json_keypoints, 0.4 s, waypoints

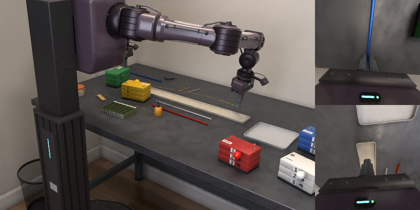R 482 -419 863, 0 14 -99, -100 -3 0, 0. L 606 379 814, 0 0 -100, -100 -3 0, 7. Base. Camera -856 -1112 1502, 70 59 -40, 65 -76 1
{"right": {"points": [482.6, -435.7, 982.1, 492.4, -419.0, 863.2, 472.4, -419.5, 863.2]}, "left": {"points": [605.8, 379.7, 933.5, 592.6, 378.9, 813.5, 620.1, 379.6, 813.6]}, "base": [0.0, 0.0, 0.000]}

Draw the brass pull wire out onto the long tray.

{"right": {"points": [482.6, -435.7, 982.2, 492.4, -419.0, 863.3, 472.4, -419.5, 863.3]}, "left": {"points": [605.8, 380.0, 932.9, 596.2, 379.2, 812.8, 616.3, 379.7, 812.9]}, "base": [-0.1, 0.0, 0.000]}
